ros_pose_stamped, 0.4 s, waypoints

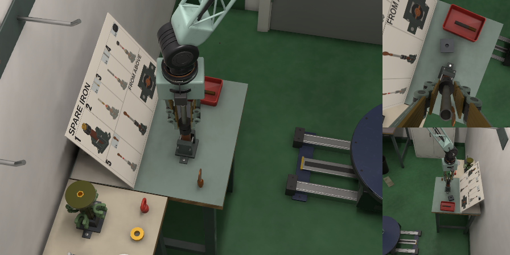R 779 389 160, 0 0 -100, -98 -20 0, 34. Camera 502 1275 1675, 14 -49 -86, -98 -21 -4
pose: {position: {x: 0.7793, y: 0.3889, z: 0.1600}, orientation: {x: -0.776, y: 0.631, z: -0.002, w: 0.002}}
gripper: {position: 0.0337}

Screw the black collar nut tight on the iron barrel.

pose: {position: {x: 0.7787, y: 0.3898, z: 0.1604}, orientation: {x: -0.716, y: 0.698, z: 0.002, w: -0.001}}
gripper: {position: 0.0240}
